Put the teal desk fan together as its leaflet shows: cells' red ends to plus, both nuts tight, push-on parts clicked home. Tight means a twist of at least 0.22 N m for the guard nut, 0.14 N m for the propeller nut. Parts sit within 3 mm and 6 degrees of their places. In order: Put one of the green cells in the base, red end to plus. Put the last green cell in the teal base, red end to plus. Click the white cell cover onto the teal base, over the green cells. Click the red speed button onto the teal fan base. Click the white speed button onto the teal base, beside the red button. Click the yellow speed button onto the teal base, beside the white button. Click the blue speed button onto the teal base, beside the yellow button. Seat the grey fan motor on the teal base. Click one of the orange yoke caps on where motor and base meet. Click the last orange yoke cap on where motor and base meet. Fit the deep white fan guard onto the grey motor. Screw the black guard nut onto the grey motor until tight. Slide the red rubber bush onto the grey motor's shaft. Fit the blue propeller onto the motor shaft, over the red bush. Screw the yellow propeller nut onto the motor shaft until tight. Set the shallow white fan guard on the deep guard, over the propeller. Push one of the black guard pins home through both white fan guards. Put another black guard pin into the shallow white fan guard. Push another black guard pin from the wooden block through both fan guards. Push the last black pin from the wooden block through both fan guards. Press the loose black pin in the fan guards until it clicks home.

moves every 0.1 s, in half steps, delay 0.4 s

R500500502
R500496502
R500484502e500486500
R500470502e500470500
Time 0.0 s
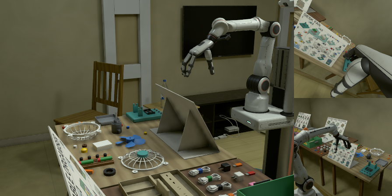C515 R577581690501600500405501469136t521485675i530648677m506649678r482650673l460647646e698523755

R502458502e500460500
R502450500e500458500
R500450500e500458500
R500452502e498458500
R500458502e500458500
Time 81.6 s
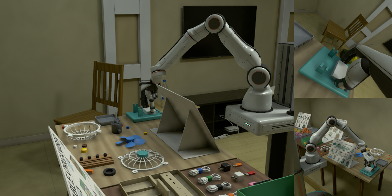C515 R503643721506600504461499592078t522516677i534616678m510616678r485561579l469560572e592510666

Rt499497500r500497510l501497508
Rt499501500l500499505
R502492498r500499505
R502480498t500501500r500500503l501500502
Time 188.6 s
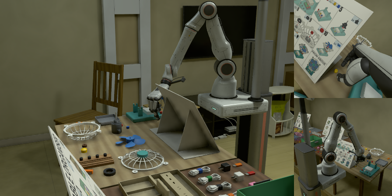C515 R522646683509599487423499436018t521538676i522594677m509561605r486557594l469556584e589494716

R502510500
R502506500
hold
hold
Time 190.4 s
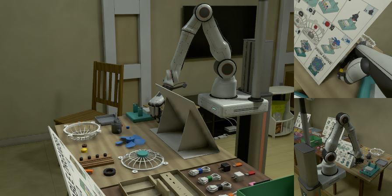C515 R523653681510599488423500436007t521544677i522585678m509561605r486557594l469556584e583496715

Rt501509497i501494497m500500497r500501497l501500498
Rt501513496i501491496m500499495r500500496l501501496
Rr500500496
Rt501512497m500500495r500500496l501501496
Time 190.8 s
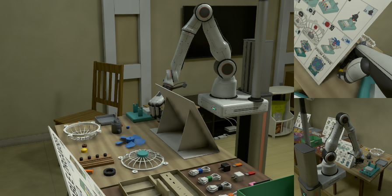C515 R523652681510599488423500436004t521546678i523581679m509561605r486557594l469556584e583496715

Rm500500495r500500496l501501497
Rr500501496l501501497
Rm500500496r500501496l500501497
Rm500500496r500501496l500501497
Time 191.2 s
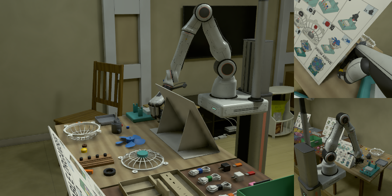C515 R523653681510599488423500436002t521547677i523580678m509561600r486557589l470557580e583496715

R500502500
R500494502m500501496r500501496l500501497
R500484504
R499468516498494500500
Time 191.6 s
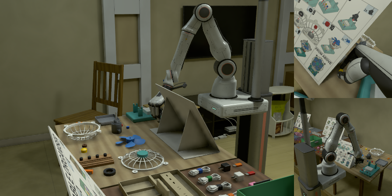C515 R523653681510599488423500436003t521547677i523580678m509561594r486558584l470558576e583496715

R496456530500488500500m500502498r499502499
R493446544500484500500
R492440552500480500500
R491446562500478498500
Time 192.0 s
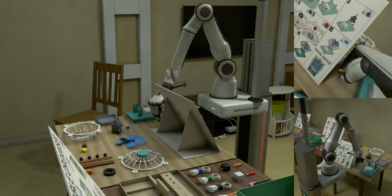C515 R523650682510599487424499435003t521547677i523580678m509562591r486559581l469559573e584496715

R491456570502476496500
R488468577502472496500
R486478581502470496500
R488490583500470496500
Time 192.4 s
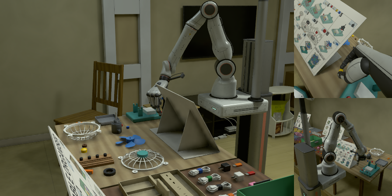C515 R521639691509599488433498426004t521547677i523580678m510564589r486560580l469559573e593493719

R488498583500470496500
R488504583502468496500
R488510579502470496500
R489526567502476498500
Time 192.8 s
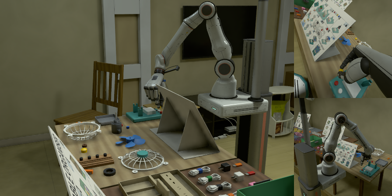C515 R519632708512599491449498414004t521547677i523580678m510564589r486560580l469559573e591493724

R492538552502482498500
R496538528502488498500
R499528510
R502514500
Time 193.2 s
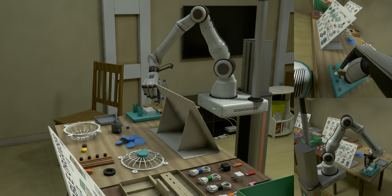C515 R516634725514599493469498405004t521547677i523580678m510564589r486560580l469559573e582498732

R502504498
hold
hold
R502498500
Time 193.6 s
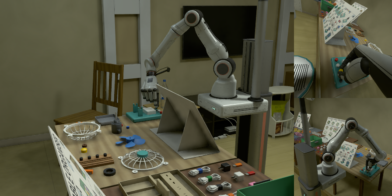C515 R515641730516599495476499403004t521547677i523580678m510564589r486560580l469559573e574504737

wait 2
R502506500
R502512500
R502512500
R502506502
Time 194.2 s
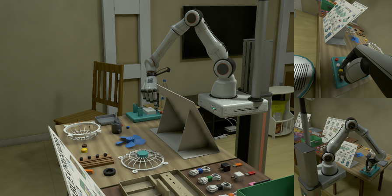C515 R515641730515599495476499403004t521547677i523580678m510564589r486560580l469559573e574504737

R502504500
R502506500
hold
hold
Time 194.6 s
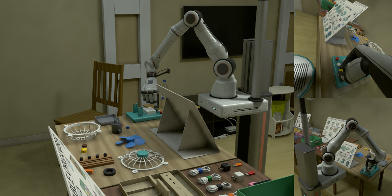C515 R515643730516599495476499403004t521547677i523580678m510564589r486560580l469559573e572505737

hold
R502502498
hold
R502504500
hold
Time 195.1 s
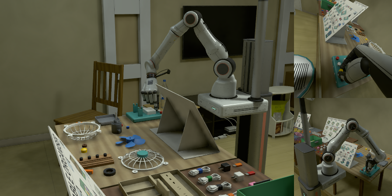C515 R515644730515599495476499403004t521548677i523580678m510564589r486560580l469559573e572505738

R502504500
hold
hold
R502506498t502515496i502486496
